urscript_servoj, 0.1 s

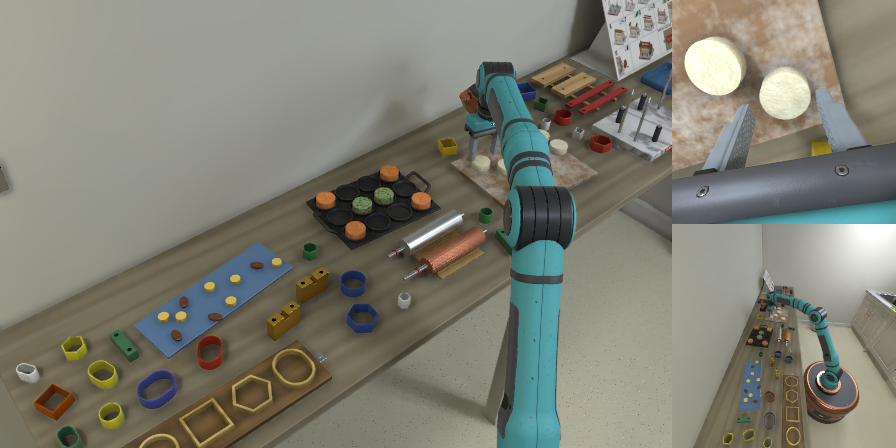R joints 63 29 68 0 82 -25, 460 -787 62, 0 0 -100, 62 79 0, 57. Camera 78 742 1181, 35 -65 -67, -88 -48 0
servoj([1.1017, 0.5099, 1.1911, 0.0012, 1.4384, -0.4393])
rq_move(123)

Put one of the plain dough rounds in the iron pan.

servoj([1.1004, 0.5111, 1.2257, 0.0011, 1.4032, -0.4378])
